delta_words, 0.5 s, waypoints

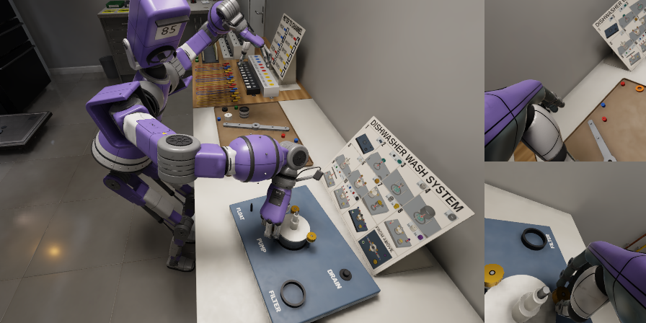R 92 625 409, 0 100 0, -46 0 -89, 15, tips 12 30 124, 24 61 125, 6 60 125, -11 43 56. L 47 397 1061, 0 100 0, -99 0 10, 96, tips 15 12 123, 21 -106 124, 4 -106 125, -13 -107 122. Base. Camera 730, 0 66 75, 100 1 0

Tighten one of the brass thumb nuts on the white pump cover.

R left 1 up 1 near 2 cw 17 close 15t512531487i497487495m500488495r500500500 L right 0 B500500500
